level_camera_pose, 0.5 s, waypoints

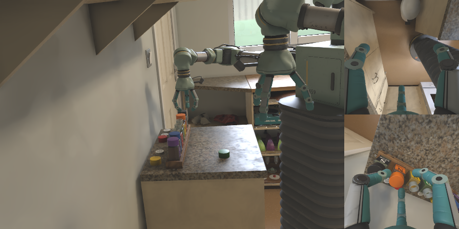R 29 421 1531, 0 100 0, -14 0 -99, 54, tips 0 -35 146, 30 17 146, -30 17 146. L 246 250 834, 0 100 0, -38 0 93, 142, tips 0 82 147, 71 -41 147, -71 -41 147. Base. Camera 568, -3 28 96, 100 10 0
R507605633500600500486500401054t500500500i500500500m500500500 L562563459500600500462500593142t500500500i500500500m500500500 B500500500

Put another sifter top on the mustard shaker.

R507605633500600499488499401054t500501500 B496492558
